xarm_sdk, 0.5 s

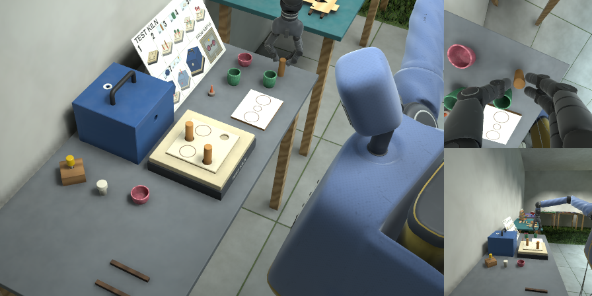R 679 -594 884, 0 1 -100, -84 -55 0, 25, tips 0 -24 176, 15 23 178, -15 24 178. Base. Camera -203 842 2164, 42 -54 -73, -75 -66 5
arm.set_servo_cartesian([678.9, -594.1, 883.6, -179.8, 0.2, -56.8])
arm.set_gripper_position(140)
arm.move_thumb(0.0, -24.1, 176.5)
arm.move_index(15.2, 23.1, 178.2)
arm.move_middle(-15.2, 24.0, 177.8)
base.move(0.0, 0.0, 0.0)

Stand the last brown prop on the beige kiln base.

arm.set_servo_cartesian([679.6, -594.3, 870.7, -179.6, 0.1, -56.8])
arm.set_gripper_position(5)
arm.move_thumb(0.0, -18.5, 176.7)
arm.move_index(15.2, 17.6, 178.2)
arm.move_middle(-15.2, 19.3, 177.9)
